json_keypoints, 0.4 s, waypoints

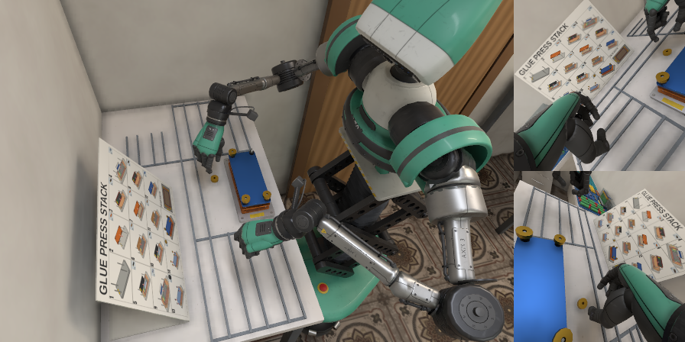R 482 -122 86, -1 0 -100, 61 79 0, 22, tips 15 21 124, 15 73 125, 6 43 74, -10 40 66, -21 39 59. L 433 190 120, -1 -1 -100, -95 32 1, 9, tips 18 -30 107, 18 -64 108, 7 -43 74, -10 -40 66, -21 -39 60. Base. Camera 585 576 948, -21 -59 -78, -97 25 6
{"right": {"points": [483.7, -122.4, 205.7, 469.6, -138.6, 85.8, 495.3, -105.3, 85.6], "thumb": [15.3, 21.0, 123.9], "index": [15.0, 73.1, 125.1], "middle": [6.4, 43.1, 73.9], "ring": [-9.8, 40.0, 65.9], "little": [-21.4, 39.2, 59.5]}, "left": {"points": [434.2, 190.8, 240.5, 419.7, 194.6, 120.5, 446.8, 185.5, 120.4], "thumb": [17.8, -29.8, 106.5], "index": [18.2, -63.5, 108.1], "middle": [6.6, -43.4, 74.2], "ring": [-9.7, -40.1, 65.8], "little": [-20.9, -39.0, 59.6]}, "base": [0.0, 0.0, 0.000]}

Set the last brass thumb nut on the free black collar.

{"right": {"points": [483.7, -123.7, 134.7, 469.9, -140.0, 14.8, 495.7, -106.6, 14.7], "thumb": [15.4, 20.8, 123.9], "index": [15.0, 72.3, 125.0], "middle": [6.4, 43.3, 73.8], "ring": [-9.9, 40.0, 66.1], "little": [-20.7, 39.1, 59.0]}, "left": {"points": [433.9, 191.1, 240.6, 419.4, 194.7, 120.7, 446.5, 185.7, 120.5], "thumb": [17.7, -29.5, 106.7], "index": [18.1, -63.6, 108.2], "middle": [6.6, -43.4, 73.6], "ring": [-9.7, -40.0, 65.7], "little": [-20.6, -39.0, 59.7]}, "base": [0.1, 0.0, 0.000]}
